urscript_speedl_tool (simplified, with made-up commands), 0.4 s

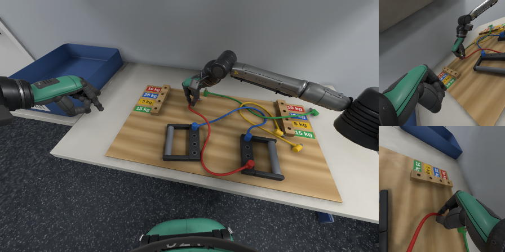R 11 406 441, 0 100 -1, -72 0 70, 0, tips 16 37 125, 16 53 126, 7 45 63, -10 42 56, -22 42 51. L -257 298 297, 28 93 23, -54 35 -77, 0, tips 21 -44 80, 18 -47 124, 6 -44 74, -10 -40 67, -23 -39 60. Base. Camera 437, 1 79 61, 100 -1 0

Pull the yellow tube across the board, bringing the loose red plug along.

right: speedl(in_tool([0.000, 0.000, 0.000, 0.00, 0.00, 0.00]), a=5)
right: rq_move(224)
right: set_thumb([-0.006, -0.088, 0.019])
right: set_index([-0.015, 0.099, 0.024])
right: set_middle([-0.001, 0.001, 0.021])
right: set_ring([0.000, -0.005, 0.019])
right: set_little([0.001, -0.004, 0.010])
left: speedl(in_tool([0.000, 0.000, 0.000, 0.00, 0.00, 0.00]), a=5)
left: rq_move(255)
left: set_thumb([0.000, 0.000, 0.000])
left: set_index([0.000, 0.000, 0.000])
left: set_middle([0.000, 0.000, 0.000])
left: set_ring([0.000, 0.000, 0.000])
left: set_little([0.000, 0.000, 0.000])
set_base([0.000, 0.000, 0.000])
